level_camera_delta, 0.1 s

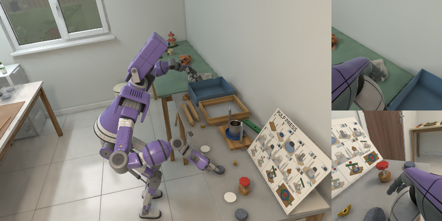R 129 928 898, 62 73 28, 41 0 -91, 48, tips 15 4 125, 15 89 126, 6 44 75, -10 40 66. L 127 856 1836, 59 77 -25, -38 0 -93, 96, tips 15 12 123, 21 -106 124, 4 -106 125, -13 -107 122. Base. Camera 998, -7 54 84, 99 12 0

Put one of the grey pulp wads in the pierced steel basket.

R503504502500500500499t500500500i500499500m500500500r500500500 L500500500500500500500i500500500m500500500r500500500
